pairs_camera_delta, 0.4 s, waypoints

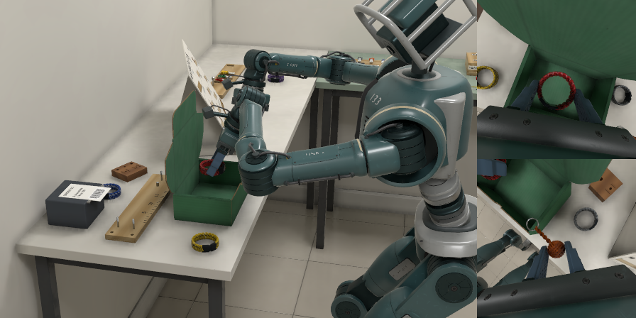R 20 -76 2110, -16 97 15, -64 -22 73, 31. L -65 16 1930, -46 79 41, 11 -41 91, 66. Base. Camera 1739, 0 -91 -41

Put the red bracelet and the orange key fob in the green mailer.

R: position x=-1 y=+0 z=+0 rotation rx=-0.3 ry=-0.2 rz=+0.1 grip=-7 | L: position x=-30 y=+68 z=+18 rotation rx=+0.0 ry=+0.0 rz=+0.1 grip=-6 | base forward=+0 left=+0 turn_left=+0.0
